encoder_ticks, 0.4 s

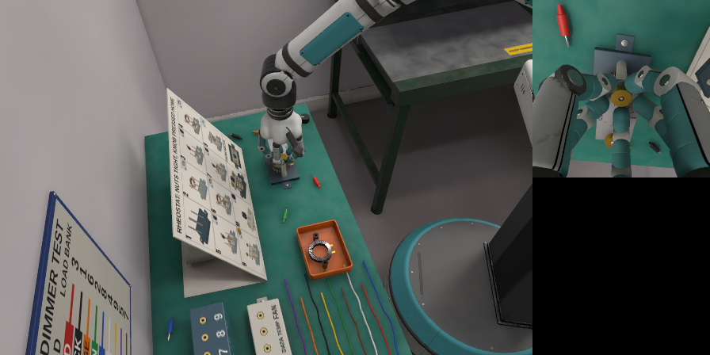R joints -3 53 81 0 46 27, 686 34 95, 0 0 -100, 92 -40 0, 24, tips 0 -20 146, 19 -6 146, 12 16 146, -12 16 146, -20 -6 147. Torso joints 753. Camera 555 717 884, 16 -60 -78, -98 -17 -7
2013,2654,2964,2049,2573,2350,24,0,-20,146,19,-6,146,12,16,146,-12,16,146,-20,-6,147,753

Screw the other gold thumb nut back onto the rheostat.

2013,2655,2963,2047,2573,1802,25,0,-20,146,19,-6,146,12,16,146,-12,17,146,-20,-7,147,753
